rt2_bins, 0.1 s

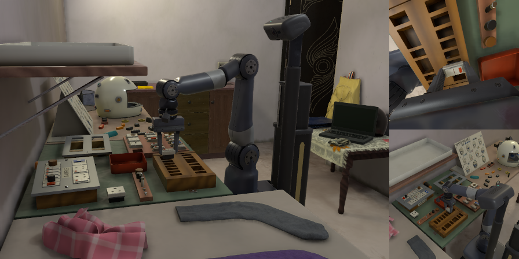R 393 97 67, 0 1 -100, 100 3 0, 47. Base. Camera 614 1330 462, -24 -94 -25, -97 25 1

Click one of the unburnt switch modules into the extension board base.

0 129 129 125 127 128 128 168 128 128 128
